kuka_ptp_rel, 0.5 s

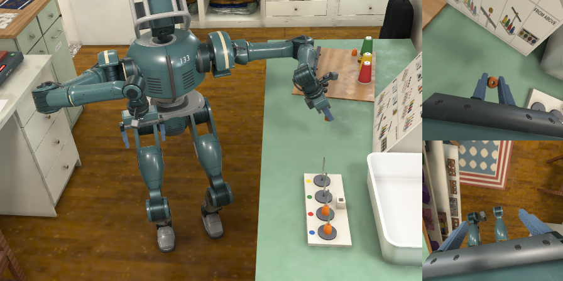R joints 110 41 -89 111 -70 98 -108, 392 -140 209, 0 0 -100, 0 -100 0, 110. L joints 46 85 -36 112 -119 108 100, 376 530 143, 6 48 -87, 99 -14 -1, 23. Torso joints 309. Base. Camera 1620 -140 1168, -76 14 -63, 23 97 -7

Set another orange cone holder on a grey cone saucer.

L: PTP_REL {A1 24.61, A2 -22.04, A3 -18.47, A4 -18.14, A5 -9.07, A6 5.02, A7 -6.43}
L: GRIP(0.5)
